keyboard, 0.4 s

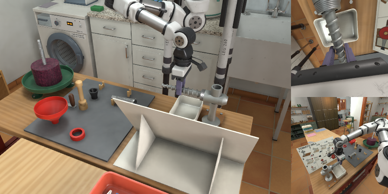R 138 583 868, 1 100 0, -42 0 -91, 30. Base. Camera 1558, -1 58 81, 100 1 0

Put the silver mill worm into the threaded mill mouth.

> d43 s20 x29
